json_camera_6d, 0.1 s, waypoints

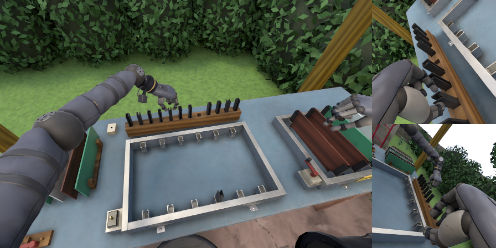R 451 4 503, -49 47 74, -84 -48 -25, 10, tips 15 29 125, 15 64 126, 6 44 74, -10 40 66, -21 39 60. L -74 -71 747, 3 58 82, -98 17 -8, 10, tips 15 -29 124, 16 -65 125, 6 -43 74, -10 -40 66, -21 -39 59. Base. Camera 659, 0 -65 -76
{"right": {"position": [0.451, 0.004, 0.503], "rotation": [-0.240, 0.739, -0.629, -0.841, -0.483, -0.246], "gripper": 0.010, "thumb": [0.015, 0.029, 0.125], "index": [0.015, 0.064, 0.126], "middle": [0.006, 0.044, 0.074], "ring": [-0.010, 0.040, 0.066], "little": [-0.021, 0.039, 0.060]}, "left": {"position": [-0.074, -0.071, 0.747], "rotation": [0.189, 0.798, -0.572, -0.981, 0.174, -0.082], "gripper": 0.010, "thumb": [0.015, -0.029, 0.124], "index": [0.016, -0.065, 0.125], "middle": [0.006, -0.043, 0.074], "ring": [-0.010, -0.040, 0.066], "little": [-0.021, -0.039, 0.059]}, "base": [0.000, 0.000, 0.000]}

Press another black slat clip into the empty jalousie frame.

{"right": {"position": [0.451, 0.004, 0.502], "rotation": [-0.242, 0.737, -0.631, -0.840, -0.485, -0.244], "gripper": 0.010, "thumb": [0.015, 0.029, 0.125], "index": [0.015, 0.065, 0.126], "middle": [0.007, 0.044, 0.073], "ring": [-0.010, 0.040, 0.066], "little": [-0.021, 0.039, 0.059]}, "left": {"position": [-0.075, -0.064, 0.757], "rotation": [0.193, 0.803, -0.563, -0.981, 0.174, -0.087], "gripper": 0.010, "thumb": [0.015, -0.030, 0.124], "index": [0.015, -0.065, 0.125], "middle": [0.006, -0.044, 0.074], "ring": [-0.010, -0.041, 0.064], "little": [-0.021, -0.039, 0.059]}, "base": [0.000, 0.000, 0.000]}
